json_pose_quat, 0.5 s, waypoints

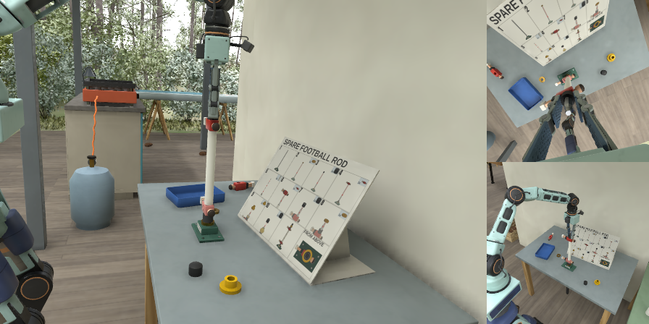R 591 -141 356, 0 0 -100, -24 -97 0, 28. Base. Camera 312 -1081 453, 36 90 -23, 93 -35 7
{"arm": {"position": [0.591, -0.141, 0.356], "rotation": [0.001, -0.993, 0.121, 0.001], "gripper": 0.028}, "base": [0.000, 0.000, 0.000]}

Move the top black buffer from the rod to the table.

{"arm": {"position": [0.591, -0.141, 0.444], "rotation": [0.000, -0.993, 0.121, 0.001], "gripper": 0.017}}
